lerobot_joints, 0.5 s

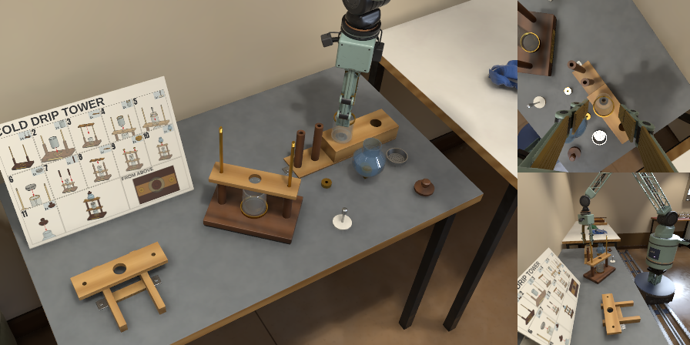R joints 23 39 99 0 42 -41, 761 -304 156, 0 0 -100, 31 -95 0, 76. Torso joints 27. Base. Camera 300 893 1275, 35 -58 -74, -84 -54 3
{"j1.pos": 22.7, "j2.pos": 38.8, "j3.pos": 99.0, "j4.pos": 0.2, "j5.pos": 42.1, "j6.pos": -40.8, "grip.pos": 43, "t1.pos": 26.7, "forward.pos": 0.0, "left.pos": 0.0, "turn_left.pos": 0.0}

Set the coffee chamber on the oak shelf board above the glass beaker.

{"j1.pos": 22.6, "j2.pos": 39.7, "j3.pos": 99.6, "j4.pos": -0.1, "j5.pos": 40.5, "j6.pos": -40.5, "grip.pos": 43, "t1.pos": 26.7, "forward.pos": 0.0, "left.pos": 0.0, "turn_left.pos": 0.0}
